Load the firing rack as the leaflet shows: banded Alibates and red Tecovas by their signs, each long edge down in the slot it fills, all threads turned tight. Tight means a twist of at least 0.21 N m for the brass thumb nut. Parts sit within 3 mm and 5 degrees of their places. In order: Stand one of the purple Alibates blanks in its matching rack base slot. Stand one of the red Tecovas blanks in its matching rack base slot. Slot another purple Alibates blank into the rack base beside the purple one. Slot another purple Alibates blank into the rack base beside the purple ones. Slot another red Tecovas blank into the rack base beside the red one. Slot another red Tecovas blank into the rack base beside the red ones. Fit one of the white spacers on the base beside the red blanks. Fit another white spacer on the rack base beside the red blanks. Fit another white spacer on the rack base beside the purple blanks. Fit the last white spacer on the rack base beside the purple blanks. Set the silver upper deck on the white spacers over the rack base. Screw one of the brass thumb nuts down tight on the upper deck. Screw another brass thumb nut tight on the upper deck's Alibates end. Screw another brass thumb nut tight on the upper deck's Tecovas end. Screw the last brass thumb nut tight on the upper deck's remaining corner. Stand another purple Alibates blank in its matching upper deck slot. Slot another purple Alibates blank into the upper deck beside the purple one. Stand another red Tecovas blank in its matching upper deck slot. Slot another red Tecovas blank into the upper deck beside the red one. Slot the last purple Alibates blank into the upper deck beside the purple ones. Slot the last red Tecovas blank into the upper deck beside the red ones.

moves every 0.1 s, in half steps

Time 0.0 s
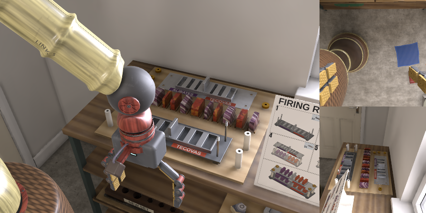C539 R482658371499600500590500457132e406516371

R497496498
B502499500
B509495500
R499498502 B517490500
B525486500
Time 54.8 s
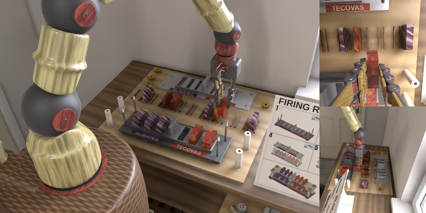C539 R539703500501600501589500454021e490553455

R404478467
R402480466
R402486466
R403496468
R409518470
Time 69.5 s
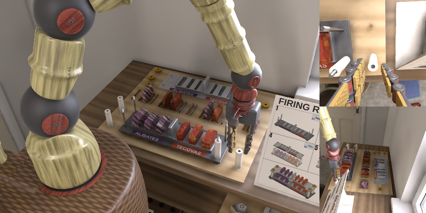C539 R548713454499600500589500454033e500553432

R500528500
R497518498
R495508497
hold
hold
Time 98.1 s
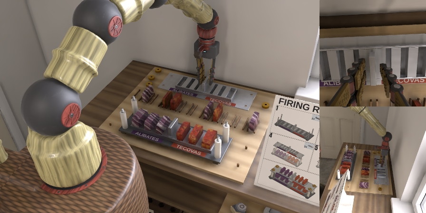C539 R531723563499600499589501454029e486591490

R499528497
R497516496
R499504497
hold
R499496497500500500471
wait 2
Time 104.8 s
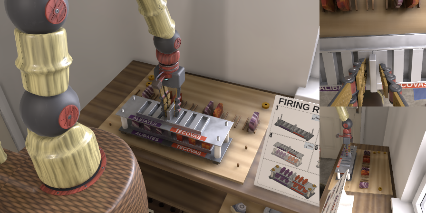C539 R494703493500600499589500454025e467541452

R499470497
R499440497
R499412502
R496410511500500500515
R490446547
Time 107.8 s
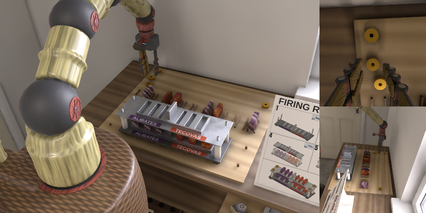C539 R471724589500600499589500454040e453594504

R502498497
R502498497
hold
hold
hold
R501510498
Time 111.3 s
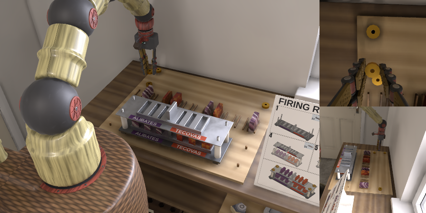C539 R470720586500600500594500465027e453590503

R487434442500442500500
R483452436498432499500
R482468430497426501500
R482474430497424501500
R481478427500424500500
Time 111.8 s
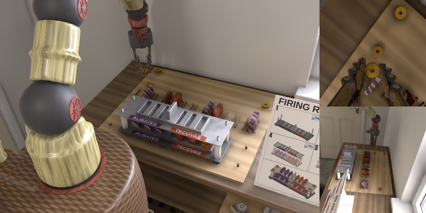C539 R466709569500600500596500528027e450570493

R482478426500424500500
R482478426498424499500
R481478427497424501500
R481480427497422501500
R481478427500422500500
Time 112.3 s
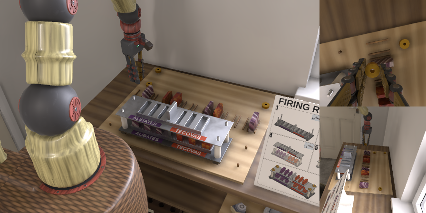C539 R460705550500600500554500584026e447557482

R481478427500424500500
R481478427498424499500
R481478427498424499500
R481480427497424501500
R481480427499422502500
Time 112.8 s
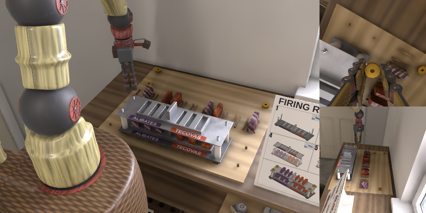C539 R455700531500600500486500599026e444546471

R481480427499422502500
R483478428500424500500
R483480428498424499500
R482490426498422499500
R482498430499426502500
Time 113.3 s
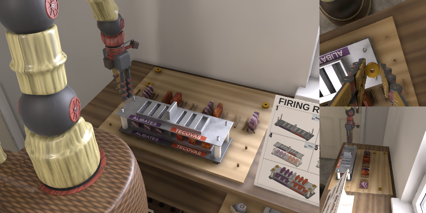C539 R450696512500600500425500566026e441538459

R486514444499442502500
R490526460500460500500
R496520479500478500500
R499506493
hold
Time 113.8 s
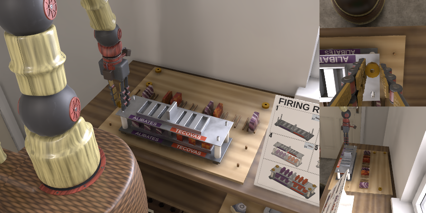C539 R448701506500600500410500545026e440538458

hold
R500498496
hold
R502500497
R502502497
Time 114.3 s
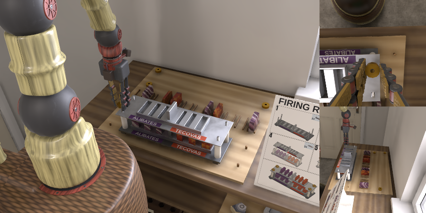C539 R448701505500600500411500545026e440538458

R501506498
R501506498501500498500
R501506498
R499506497
hold
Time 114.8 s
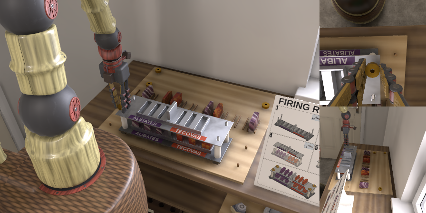C539 R448704505501600500411501545026e440540460

hold
R502496497
hold
hold
R501502498
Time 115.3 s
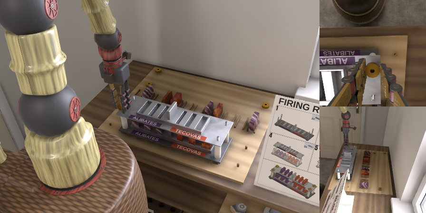C539 R448704505501600500411500545026e441540460

R501506498
R499508497
R501506498502508501500
R502502497502546501500
R501498498500586500500
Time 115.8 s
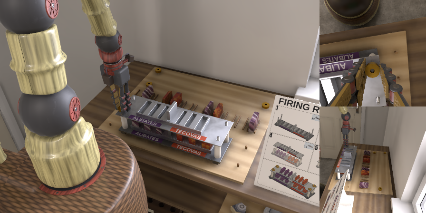C539 R448706505500600500423500563026e441541461

R501498498500606500500
R502496497502612501500
R504496497502612501500
R504496497502612501500
R504496497502612501500
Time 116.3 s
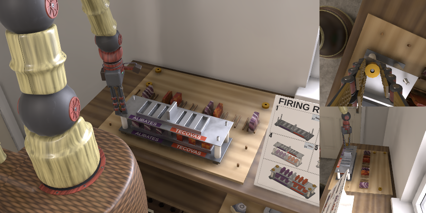C539 R448706506500600500514500599026e441541461

R504496497502610501500
R502496497502610501500
R503496495502612501500
R503496495502612501500
R503496495500612500500
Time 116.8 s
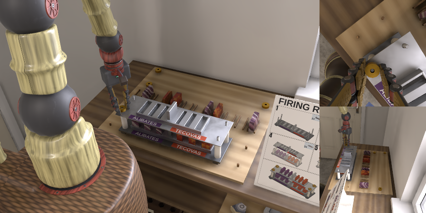C539 R449706506500600501592500540026e441541461

R503496495500612500500
R501496494500612500500
R501496494499612502500
R501496494499610502500
R501496494500610500500
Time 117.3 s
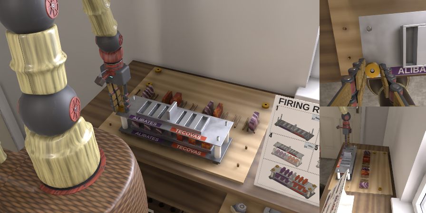C539 R449706505500600500582500442026e441542461

R500496496502612501500
R500496496501612503500
R500496496501612503500
R500496496502612501500
R500496496502612501500
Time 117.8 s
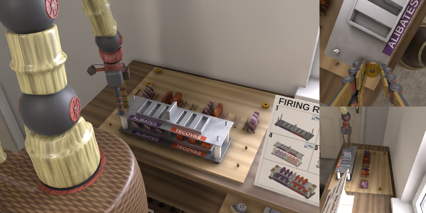C539 R449706505501600500492500400026e441542461

R499496497502610501500
R499496497502610501500
R499496497502612501500
R499496497502612501500
R499496497502612501500
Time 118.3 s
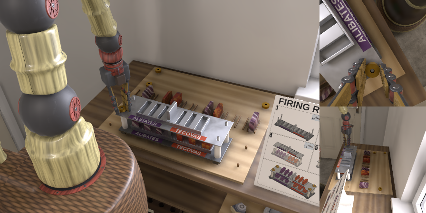C539 R448706505500600500411500455026e441542461

R501496498502604501510
R501496498502566501500
hold
R501496498500504500500
hold
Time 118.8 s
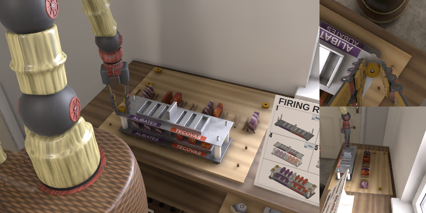C539 R448706505500600500400500493032e441542461

hold
hold
hold
R499496497500492500500
R500496496500454500500
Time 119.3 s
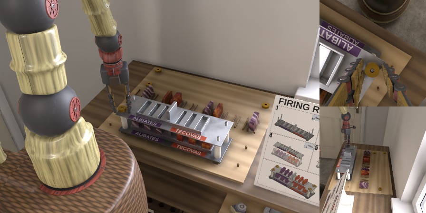C539 R448706505500600500401500487037e441542461

R502496497500412500500
R502498497500390500500
R501498498500386500500
R502498497500388500500
R502496497500388500500
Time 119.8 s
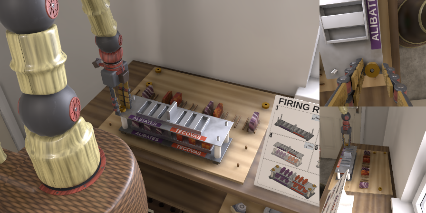C539 R448706505500600500457500410037e441542461

R502496497500386500500
R501496498500386500500
R501496498500388500500
R501498498500388500500
R504498497500388500500
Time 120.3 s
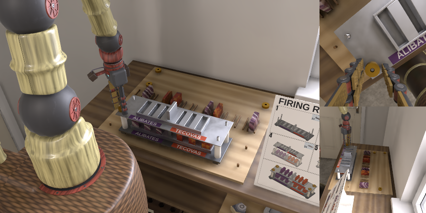C539 R448706505500600500556500417037e441542461

R504498497500386500500
R501496498501386498500
R501496498501388498500
R501496498500388500500
R501496498500386500500
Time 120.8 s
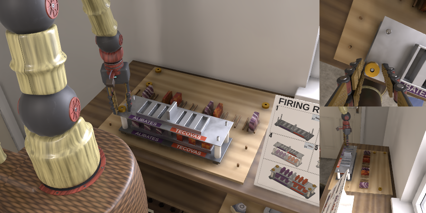C539 R449706505500600500600500507037e441542461

R501498498500386500500
R501498498500388500500
R501498498501388498500
R499496497501388498500
R499496497500386500500
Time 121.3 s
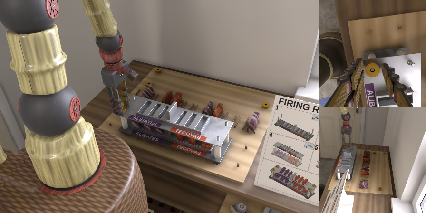C539 R449706505500600500544500590037e441542461

R499496497500386500500
R501498498501388498500
R499498497501388498500
R499496497500386500500
R499496497500386500463
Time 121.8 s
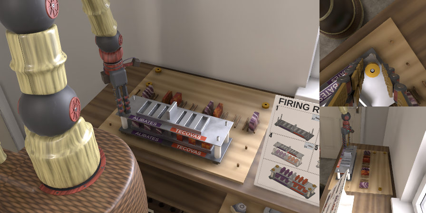C539 R448706506500600500444500583037e441542461

R501496498500388500500
R500498496501396498500
R500498496501434498500
R500496496500474500500
hold
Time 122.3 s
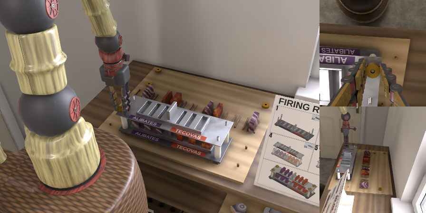C539 R448706505500600500407500536027e441542461

hold
R500496500
hold
hold
R500496500500544500500
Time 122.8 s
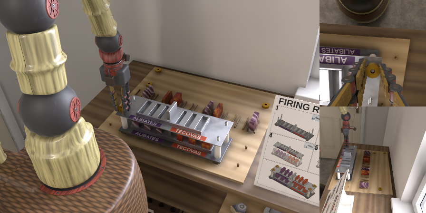C539 R448706505500600500408500539026e441542461

R502496501500588500500
R502496501502606501500
R502496501502608501500
R503496499500608500500
R503496499502608501500
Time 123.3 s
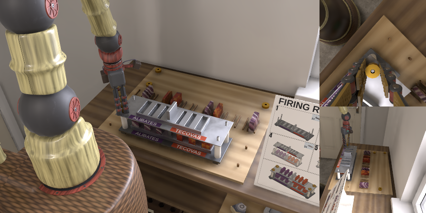C539 R448706505500600500479500598026e441542462

R503496499502608501500
R504496497502606501500
R504496497502606501500
R505496496502608501500
R505496496502608501500
